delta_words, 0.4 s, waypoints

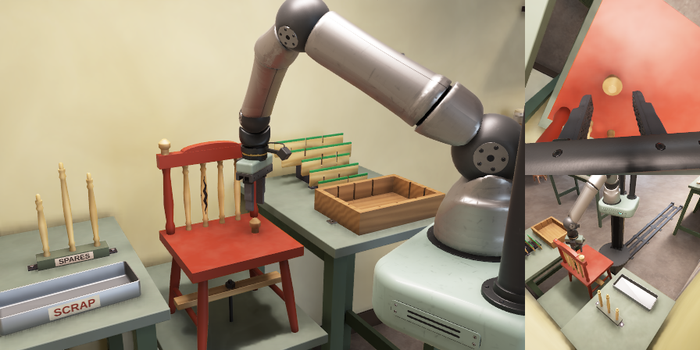R -23 456 1192, -1 100 0, -46 0 -89, 46. Base. Camera 585, 0 30 95, 100 1 0

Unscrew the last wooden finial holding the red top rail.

R left 9 up 162 near 1 cw 21 tipleft 2 B500500500
